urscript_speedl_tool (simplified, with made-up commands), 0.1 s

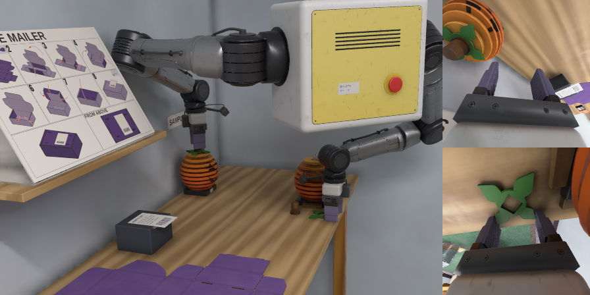R 315 579 1441, 0 100 0, 39 0 92, 66. L -96 383 1627, 0 100 0, 19 0 -98, 62. Base. Camera 592, -1 24 97, 100 5 0

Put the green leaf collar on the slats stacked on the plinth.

right: speedl(in_tool([-0.001, -0.041, -0.130, 0.00, 0.00, -0.09]), a=5)
right: rq_move(103)
left: speedl(in_tool([0.090, 0.075, 0.050, 0.00, 0.00, -0.17]), a=5)
left: rq_move(131)
set_base([0.000, 0.000, 0.00])
